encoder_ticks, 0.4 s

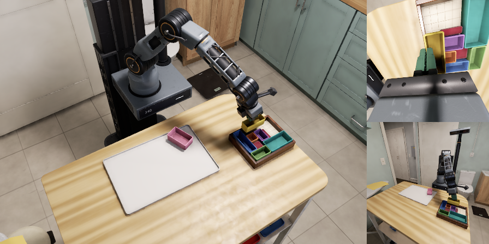R joints -21 32 88 22 53 -80, 537 247 962, 3 33 -94, 100 -2 2, 2. Torso joints 467. Base. Camera 1104 -433 1930, -54 34 -77, 53 85 0
1804,2413,3050,2295,2651,1142,2,467,0,0,2048

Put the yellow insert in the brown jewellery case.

1807,2432,3059,2304,2628,1121,0,467,0,0,2048
